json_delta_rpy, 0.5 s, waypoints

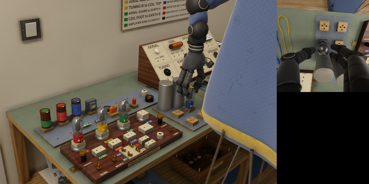R 532 -311 101, -1 0 -100, -1 100 0, 46, tips 0 -35 177, 15 33 178, -15 33 178. Base. Camera -166 665 670, 65 -62 -44, -68 -73 4

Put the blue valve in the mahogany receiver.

{"arm": {"position": {"x": -0.2, "y": 0.0, "z": 0.5}, "rotation": {"roll": 0.1, "pitch": -0.2, "yaw": 0.0}, "grip": 0.23, "thumb": {"thumb_x": 0.0, "thumb_y": 5.0, "thumb_z": 0.0}, "index": {"index_x": 0.0, "index_y": -5.0, "index_z": 0.0}, "middle": {"middle_x": 0.0, "middle_y": -6.0, "middle_z": 0.0}}}
